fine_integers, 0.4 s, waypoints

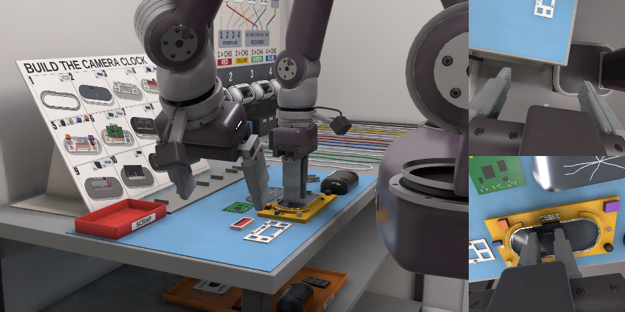R 334 -264 810, 0 0 -100, -10 -99 0, 22. L 336 77 900, -5 -50 -87, -99 11 -1, 94. Base. Camera 71 734 1089, 35 -92 -20, -93 -35 0
33427,-26408,80985,31327,-1608,-38,2191,33633,7697,89986,18110,-20230,4903,9385,0,0,0

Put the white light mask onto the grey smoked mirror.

34420,-14166,82286,31396,-1629,32,6191,33613,7751,89990,18110,-20234,4911,9385,2,1,1
